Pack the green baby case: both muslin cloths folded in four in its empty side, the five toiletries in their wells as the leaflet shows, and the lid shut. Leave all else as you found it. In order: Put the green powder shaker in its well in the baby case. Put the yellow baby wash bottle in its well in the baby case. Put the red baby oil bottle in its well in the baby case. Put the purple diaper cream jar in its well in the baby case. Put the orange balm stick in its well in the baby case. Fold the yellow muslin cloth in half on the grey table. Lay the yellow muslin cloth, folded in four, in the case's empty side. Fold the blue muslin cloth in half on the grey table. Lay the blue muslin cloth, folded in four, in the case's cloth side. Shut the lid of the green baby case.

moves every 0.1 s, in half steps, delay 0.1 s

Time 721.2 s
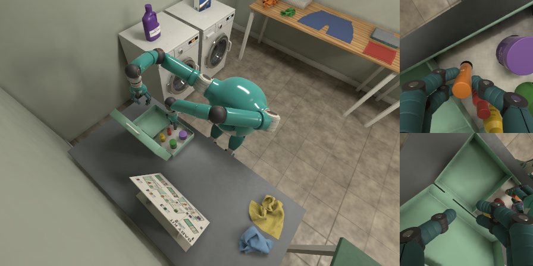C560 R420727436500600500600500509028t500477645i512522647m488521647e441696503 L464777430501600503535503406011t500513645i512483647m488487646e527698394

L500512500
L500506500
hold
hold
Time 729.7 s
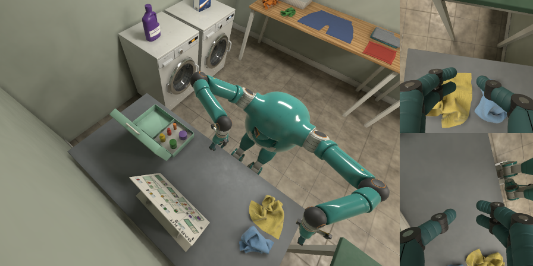C560 R538742363500600500589500546028t500477645i512522647m488521647e506681431 L622751262517598487447498415028t500523646i512479646m488478646e681692298

R575528414500542500500 L484614508517490523500e511532490
R575534414500542500500 L486606507514492520500
R573538415500540500500 L486586504510494517500
R571540416500540500500 L492566502508494512500
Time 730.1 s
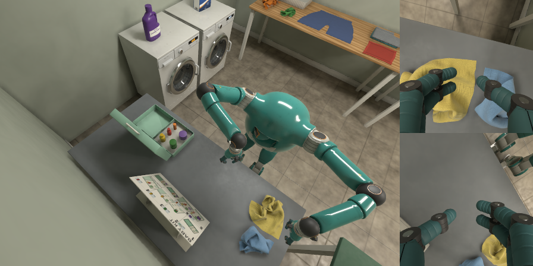C560 R554749344500600501599500517028t500477645i512522647m488521647e516680408 L618773264504600498453500412028t500523646i512479646m488478646e683699295

R571544416497540499500 L496536502505496506500
R570546419497538499500
R570548419498538501500e575522416 L498500501
R570552419498538501500e582528420
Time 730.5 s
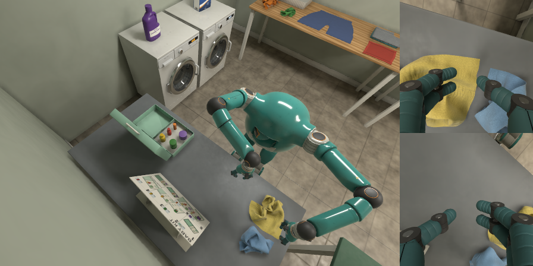C560 R570759326500600501599500487028t500477645i512522647m488521647e531684388 L617778264501600501455501411028t500523646i512479646m488478646e683701295

R566556420498536501500
R565558423500536500500
R563556426499534498500
R558552431497532499500
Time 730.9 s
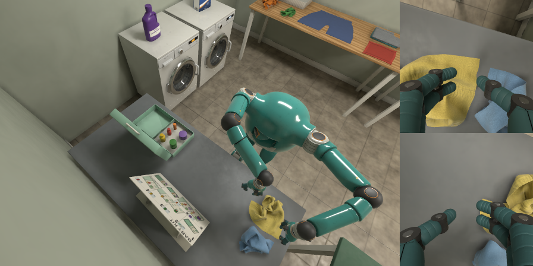C560 R585771310500600501592500461028t500477645i512522647m488521647e549695373 L617778264501600501455501411028t500523646i512479646m488478646e683701295

R546544443498526501500
R537532456498520501500
R519518475498512501500
hold
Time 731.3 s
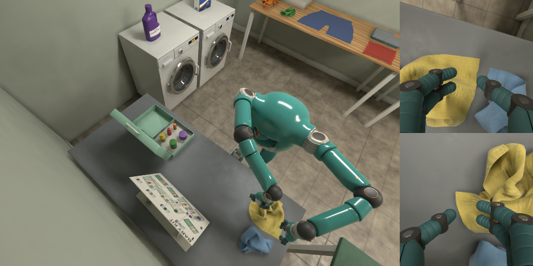C560 R593778300500600500585500447028t500477645i512522647m488521647e562704367 L618778264501600501455501411028t500523646i512479646m488478646e683701295

hold
hold
R496512502 L500512500500504500500
R492524502 L500524500500506500500
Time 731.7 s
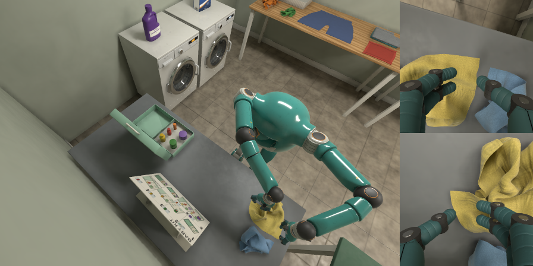C560 R592778300500600500585500447028t500477645i512522647m488521647e561705367 L617778264501600501454501411028t500523646i512479646m488478646e683701295

R488536503 L498536501500508500500
R486540502 L498540501500510500500
R488542503 L501542502500508500500
R492538502 L500538500500506500500
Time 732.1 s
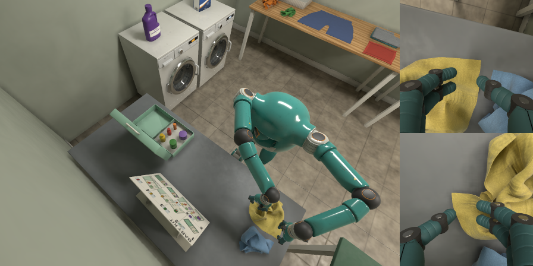C560 R590788301500600500585500447028t500477645i512522647m488521647e559709366 L617787265501600501448501414028t500523646i512479646m488478646e681704294

R496532502 L500534500
R498528501 L500528500
R500522500 L500522500
R500516500 L500516500
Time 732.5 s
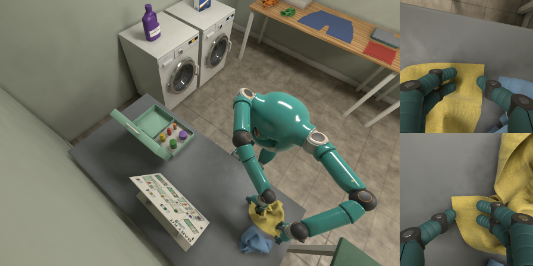C560 R589793301500600500585500447027t500477645i512521646m488521646e559712366 L617793265501600501447501415027t500523646i512479646m488478646e680706293

R498516501 L500514500500500500500
Rm500502501
Ri500501501
Rt500500501 Lt500502501i500499501m500500501
Rt500503501i500498501m500497501 L503512501t500497501i500503501m500503501
R500512500502500499500t500504501i500496501m500496501 L503508501500500500500t500496501i500504501m500504501
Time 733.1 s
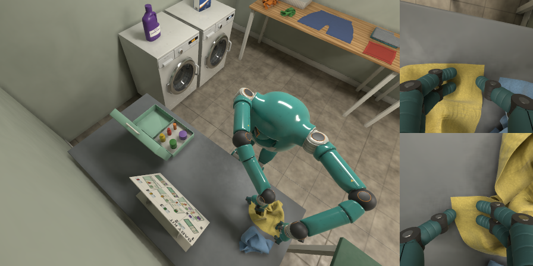C560 R589793301500600499585500447027t500477645i512522646m488521646e559712366 L617793265500600500447500415026t500522645i512479646m488479646e680706293

R500506500t500504500 L502506499i500504500m500504500
R500506500499498498500t500505500i500495500m500495500 L502506499t500495500i500505500m500505500
Rt500506500i500495500m500494500 Lt500494500i500505500m500505500
R500506500500500500500i500495500 Li500505500m500505500
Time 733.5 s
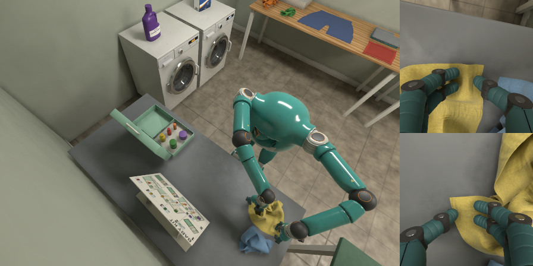C560 R589792301501600499585499448018t500481646i512516647m488516647e558711366 L617793265500600499447499415015t500516646i512484647m488484647e681706293

Rt500505500i500495500m500495500 Lt500495500i500505500m500505500
Rt500506500i500495500m500494500 Lt500495500i500505500m500505500
Rt500506500i500495500 Lt500495500i500505500m500505500
Rt500506500i500495500m500495500 Lt500496500i500505500m500505500
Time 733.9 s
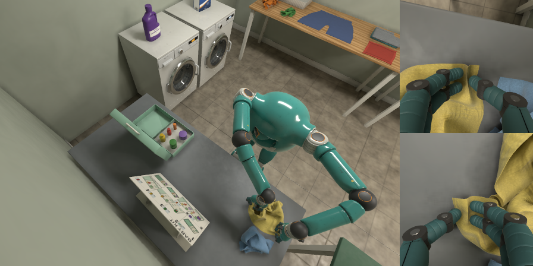C560 R589792301500600499585499448008t500486646i512512647m488510647e558711366 L617793265500600499447499415004t500510645i512489646m488489646e681706293

Rt500506500i500495500m500494500 Lt500496500i500505500m500505500
Rt500506500i500495500 Lt500496500i500505500m500505500
Rt500505500i500495500m500495500 Lt500496500i500505500m500505500
Rt500506500i500495500m500495500 Lt500495500i500505500m500505500
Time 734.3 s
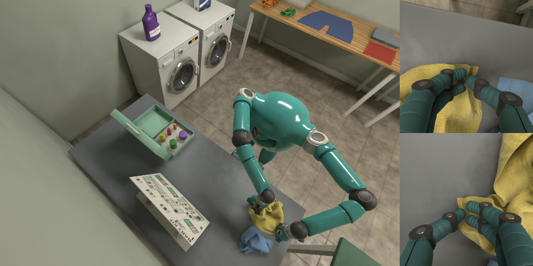C560 R589792301500600499585499448000t500492646i512506647m488505647e558711366 L617793265500600499447499415000t500507646i512493647m488494647e681706293

Rt500507499i500494499 Lt500500499i500504500m500506500
Rt500505498i500497499m500496498 Lt500496498i500504498m500504498
Rt500510495i500492496m500492496 Lt500491496i500508497m500507497
Rt500514493i500489495m500488495 Lt500486494i500510495m500509495
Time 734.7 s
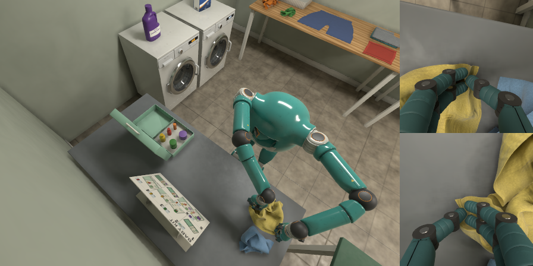C560 R589792301500600499585499448000t500492647i512505648m488504648e558711366 L617793265500600499447499415000t500508646i512495647m488496647e681706293

R500506500t500515493m500488495 L500504500t500486494e496496500
R491492504502494499500 L493490503500502500500e496490502
R479474508502488499500 L484470508e497484504
R466450512501482502500 L475448512498502501500e493480503
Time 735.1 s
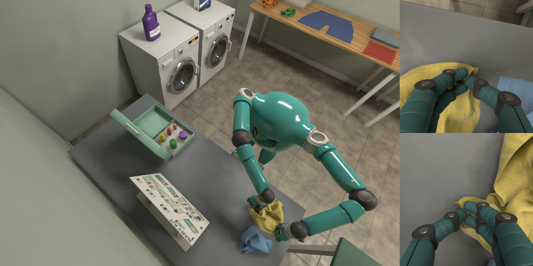C560 R588791302500600500587500450000t500493646i512504647m488503647e556709367 L616791265500600499447499415000t500506646i512495647m488496647e680704293

R458434515499476503500 L467434513e488478503
R453428518501474502500 L463430515498502501500e486476504
R449426518501472502500 L459426517498502501500e480472505
R448426520502470504500 L458426518498502501500
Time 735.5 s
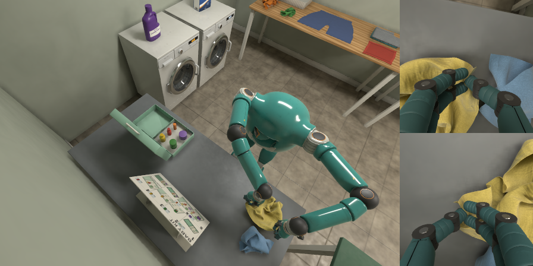C560 R578777305499600500594501466000t500493646i512504647m488503647e547699372 L609777268499600498445498416000t500506646i512495647m488496647e677699294

R448426520502470504500 L459428517498502501500
R445428519502470504500 L458428518498504501500
R445430519502468504500 L456430519496504502500
R443432520502468504500 L454432519
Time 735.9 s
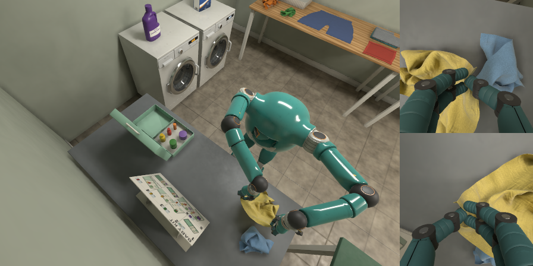C560 R567761309496600500599504488000t500493646i512504647m488503647e540691379 L600761272498600496443496418000t500506646i512495647m488496647e672694295

R440432522501468502500 L455432521499502503500
R438436523499466503500 L452434520499504503500e463470511
R436436523500464504500 L450436521496504502500
R435438522500464504500 L448438522496504502500
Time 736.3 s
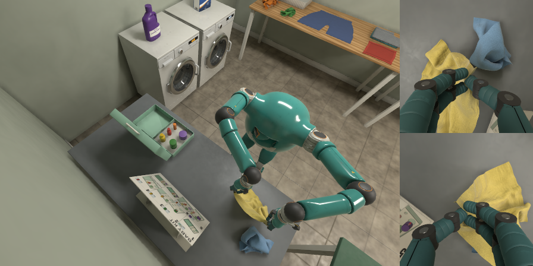C560 R553746314494600499599506514000t500493646i512504647m488503648e532684387 L589746276496600495442493419000t500506646i512495647m488496647e663687297

R433442523500464504500 L448442522496504502500
R431444523498462505500 L447444523497504504500
R430446524497460504500 L447446525497504504500
R426450526497458504500 L444450526496504502500
